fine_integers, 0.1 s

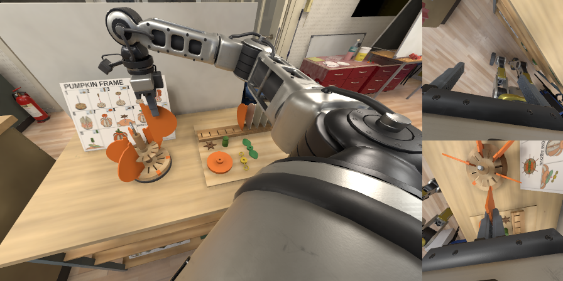R 481 -223 258, 0 0 -100, 84 -54 0, 3. L 280 250 302, 0 0 -100, 0 -100 0, 110. Base. Head -48 45. Camera 95 -60 508, 47 -52 -71, -74 -67 0
48088,-22286,25796,27578,14985,7,320,28015,24996,30206,-31411,-2,0,11000,0,0,0,-8357,7867

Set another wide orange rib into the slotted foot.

48441,-20753,25096,27790,14632,140,20,27978,24954,30222,-31414,-1,3,11000,-1,0,-2,-8349,7865
